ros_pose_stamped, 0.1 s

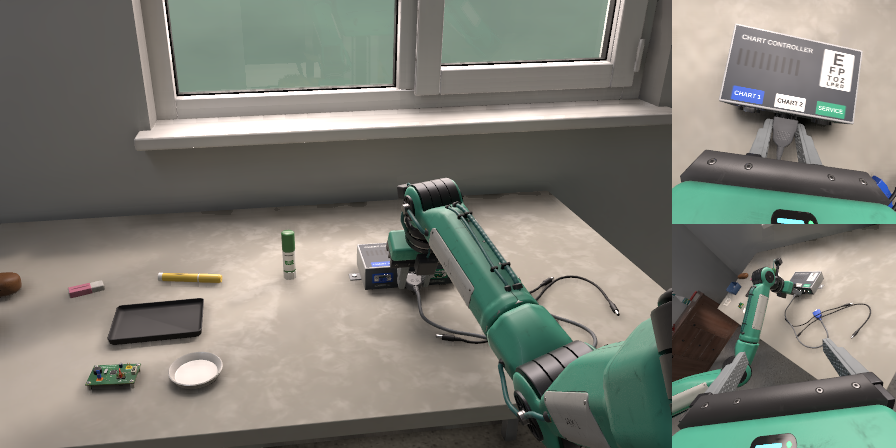R 555 -57 293, 33 76 -56, 70 -59 -40, 110. L 810 293 29, 43 4 -90, 8 -100 -1, 33. Camera -142 474 590, 91 -4 -42, -5 -100 -1
right_pose: {position: {x: 0.5548, y: -0.0574, z: 0.2926}, orientation: {x: -0.834, y: -0.287, z: -0.317, w: 0.348}}
right_gripper: {position: 0.1100}
left_pose: {position: {x: 0.8102, y: 0.2926, z: 0.0294}, orientation: {x: -0.975, y: -0.037, z: -0.219, w: 0.012}}
left_gripper: {position: 0.0329}

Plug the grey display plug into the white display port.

right_pose: {position: {x: 0.5564, y: -0.0575, z: 0.2918}, orientation: {x: -0.835, y: -0.287, z: -0.317, w: 0.348}}
left_pose: {position: {x: 0.8132, y: 0.2925, z: 0.0291}, orientation: {x: -0.973, y: -0.036, z: -0.227, w: 0.013}}
left_gripper: {position: 0.0229}
